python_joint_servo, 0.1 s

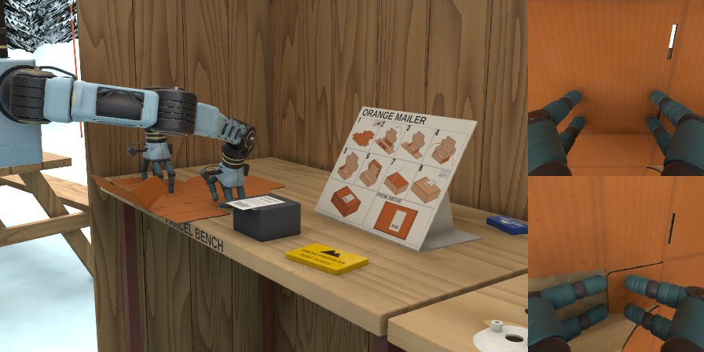R joints 82 28 -100 63 110 -62 -61, 579 -109 859, 1 38 -93, 2 93 38, 17, tips 19 -17 109, 19 16 109, -19 16 109, -19 -17 109. L joints 79 35 -91 88 81 -83 -37, 507 141 876, 0 0 -100, 2 100 0, 82, tips 19 49 131, 19 -49 131, -19 -48 131, -19 49 131. Torso joints 697. Base. Camera -294 -1544 1289, 56 80 -20, 82 -58 0
right.servo_j([1.433, 0.486, -1.753, 1.098, 1.918, -1.079, -1.061])
right.gripper.move(0.017)
right.move_thumb(0.019, -0.017, 0.109)
right.move_index(0.019, 0.016, 0.109)
right.move_middle(-0.019, 0.016, 0.109)
right.move_ring(-0.019, -0.017, 0.109)
left.servo_j([1.384, 0.603, -1.590, 1.538, 1.414, -1.441, -0.639])
left.gripper.move(0.082)
left.move_thumb(0.019, 0.049, 0.131)
left.move_index(0.019, -0.049, 0.131)
left.move_middle(-0.019, -0.048, 0.131)
left.move_ring(-0.019, 0.049, 0.131)
torso.move(0.697)
base.move(0.000, 0.000, 0.000)

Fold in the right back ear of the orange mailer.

right.servo_j([1.430, 0.458, -1.750, 1.077, 1.915, -1.079, -1.053])
right.move_thumb(0.019, -0.016, 0.109)
left.servo_j([1.369, 0.600, -1.597, 1.526, 1.408, -1.423, -0.647])
left.gripper.move(0.067)
left.move_thumb(0.019, 0.046, 0.132)
left.move_index(0.019, -0.048, 0.131)
left.move_middle(-0.019, -0.051, 0.132)
left.move_ring(-0.019, 0.047, 0.131)
torso.move(0.696)
